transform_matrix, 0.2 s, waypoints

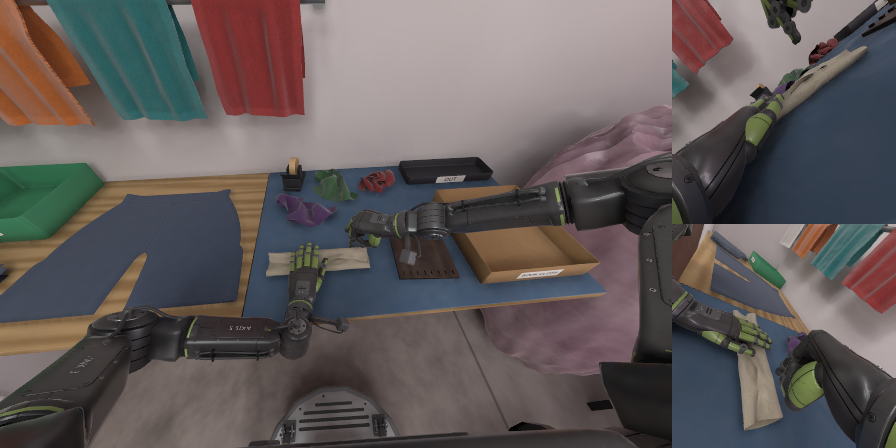R 488 -71 861, 17 33 -93, 44 82 37, 0, tips 21 44 81, 18 47 124, 6 44 74, -10 40 66, -22 39 60. L 454 48 737, 55 -3 -83, -83 5 -55, 30, tips 54 -104 75, 26 -144 97, 4 -154 102, -18 -145 97, -40 -125 83. Base. Head -3 46. Camera 102 -5 1344, 69 -3 -72, -5 -100 0
right matrix: -0.883 0.438 0.165 0.488 0.468 0.821 0.327 -0.071 0.008 0.366 -0.930 0.861; gripper: 0.000; thumb: 0.021 0.044 0.081; index: 0.018 0.047 0.124; middle: 0.006 0.044 0.074; ring: -0.010 0.040 0.066; little: -0.022 0.039 0.060
left matrix: -0.057 -0.832 0.552 0.454 -0.998 0.049 -0.030 0.048 -0.002 -0.552 -0.834 0.737; gripper: 0.030; thumb: 0.054 -0.104 0.075; index: 0.026 -0.144 0.097; middle: 0.004 -0.154 0.102; ring: -0.018 -0.145 0.097; little: -0.040 -0.125 0.083
base: 0.000 0.000 0.000
head: -0.051 0.805

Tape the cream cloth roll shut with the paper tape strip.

right matrix: -0.883 0.437 0.174 0.488 0.470 0.819 0.329 -0.071 0.002 0.372 -0.928 0.861; thumb: 0.021 0.045 0.081; ring: -0.010 0.040 0.067
left matrix: -0.056 -0.835 0.547 0.459 -0.998 0.052 -0.023 0.048 -0.009 -0.548 -0.837 0.735; gripper: 0.031; thumb: 0.053 -0.103 0.076; index: 0.027 -0.144 0.096; middle: 0.004 -0.153 0.101; ring: -0.018 -0.144 0.098; little: -0.040 -0.124 0.084
